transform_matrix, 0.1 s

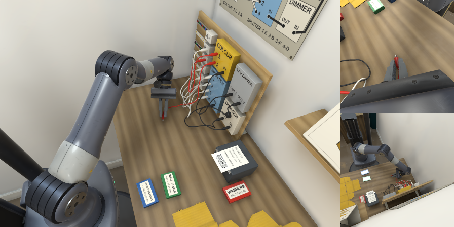R 446 294 39, -23 -60 -77, -93 36 0, 11. Base. Camera 267 -258 719, 24 61 -76, 94 -33 2
matrix: -0.275 -0.934 -0.228 0.446 -0.717 0.357 -0.598 0.294 0.640 -0.001 -0.768 0.039; gripper: 0.011
base: 0.000 0.000 0.000

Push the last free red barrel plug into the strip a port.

matrix: -0.215 -0.962 -0.171 0.451 -0.748 0.274 -0.604 0.307 0.628 -0.002 -0.779 0.078; gripper: 0.001
